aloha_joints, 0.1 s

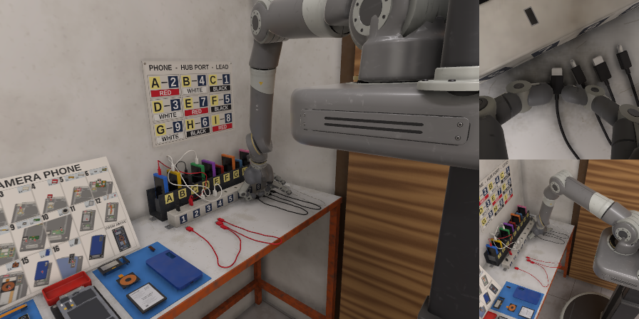R joints 21 77 -5 86 35 -8 65, 637 -307 790, 31 -28 -91, -49 -86 10, 9, tips 0 -19 158, 30 126 155, 0 13 160, -30 126 156. Torso joints 966. Base. Camera -108 535 1267, 68 -68 -27, -72 -70 -4
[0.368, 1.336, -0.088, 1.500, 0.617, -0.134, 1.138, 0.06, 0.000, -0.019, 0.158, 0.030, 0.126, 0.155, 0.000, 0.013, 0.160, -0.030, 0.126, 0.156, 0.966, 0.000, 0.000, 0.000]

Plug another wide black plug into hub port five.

[0.364, 1.304, -0.093, 1.526, 0.617, -0.127, 1.135, 0.00, 0.000, -0.015, 0.155, 0.030, 0.126, 0.155, 0.000, 0.006, 0.156, -0.030, 0.126, 0.155, 0.966, 0.000, 0.000, 0.000]
